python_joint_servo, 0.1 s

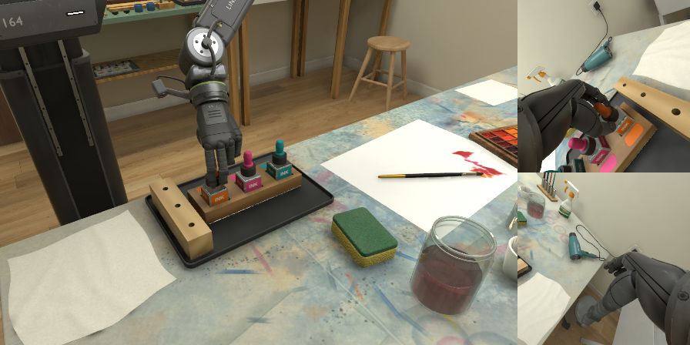R joints 126 47 -112 101 85 -68 56, 570 -198 347, 0 0 -100, 100 0 0, 81, tips 13 -10 103, 18 89 104, 3 90 105, -11 90 102, -24 88 86. L joints 97 35 -124 103 38 -38 81, 565 91 85, 9 -4 -100, -92 37 -10, 25, tips 12 -20 105, 20 -59 106, 4 -55 105, -9 -36 47, -18 -35 42. Torso joints 673. Base. Camera 1001 -169 442, -64 52 -57, 63 77 -1
right.servo_j([2.208, 0.817, -1.963, 1.769, 1.481, -1.180, 0.972])
right.gripper.move(0.081)
right.move_thumb(0.013, -0.010, 0.103)
right.move_index(0.018, 0.089, 0.104)
right.move_middle(0.003, 0.090, 0.105)
right.move_ring(-0.011, 0.090, 0.102)
right.move_little(-0.024, 0.088, 0.086)
left.servo_j([1.701, 0.603, -2.169, 1.801, 0.664, -0.666, 1.411])
left.gripper.move(0.025)
left.move_thumb(0.012, -0.020, 0.105)
left.move_index(0.020, -0.059, 0.106)
left.move_middle(0.004, -0.055, 0.105)
left.move_ring(-0.009, -0.036, 0.047)
left.move_little(-0.018, -0.035, 0.042)
torso.move(0.673)
base.move(0.000, 0.000, 0.000)

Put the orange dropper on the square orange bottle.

right.servo_j([2.207, 0.823, -1.963, 1.768, 1.480, -1.181, 0.964])
left.servo_j([1.775, 0.615, -2.168, 1.840, 0.750, -0.688, 1.374])
left.gripper.move(0.042)
left.move_thumb(0.012, -0.013, 0.105)
left.move_index(0.020, -0.067, 0.105)
left.move_middle(0.005, -0.067, 0.105)
left.move_ring(-0.009, -0.034, 0.051)
left.move_little(-0.018, -0.034, 0.046)
